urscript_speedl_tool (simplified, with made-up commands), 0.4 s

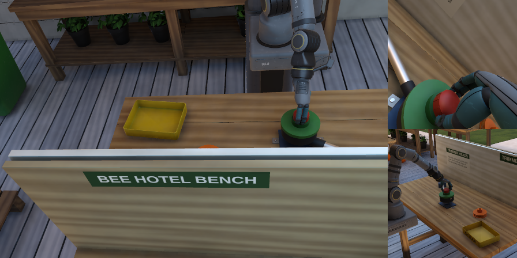R 224 794 734, 0 100 1, -25 1 -97, 38, tips 13 14 104, 18 66 105, 3 65 105. Base. Camera 918, -10 74 67, 99 13 0

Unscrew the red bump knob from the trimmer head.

speedl(in_tool([-0.001, 0.000, 0.001, -0.01, -0.02, -0.97]), a=5)
rq_move(181)
set_thumb([0.000, 0.000, 0.000])
set_index([0.000, 0.000, 0.000])
set_middle([0.000, 0.000, 0.000])
set_base([0.000, 0.000, 0.000])
